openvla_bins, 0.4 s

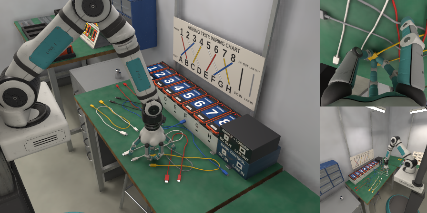R -29 200 1192, 1 83 56, 17 56 -81, 12, tips 0 -15 146, 92 -30 144, 7 12 145, -8 12 146, -89 -29 145. Base. Camera 861, -1 -82 -57

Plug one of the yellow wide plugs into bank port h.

127 132 131 128 128 128 0 128 128 128 128 127 127 127 129 128 131 129 128 128 128 128 128 128 128
